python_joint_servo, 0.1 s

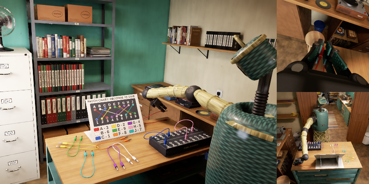R joints 98 27 35 32 -88 -89 -69, 945 -674 919, -26 -71 -65, -94 34 1, 12. Torso joints 599. Camera -149 907 1575, 64 -72 -26, -74 -67 5
arm.servo_j([1.718, 0.463, 0.619, 0.559, -1.543, -1.555, -1.196])
arm.gripper.move(0.012)
torso.move(0.599)

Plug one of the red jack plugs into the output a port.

arm.servo_j([1.782, 0.481, 0.666, 0.575, -1.538, -1.644, -1.191])
arm.gripper.move(0.000)
torso.move(0.600)
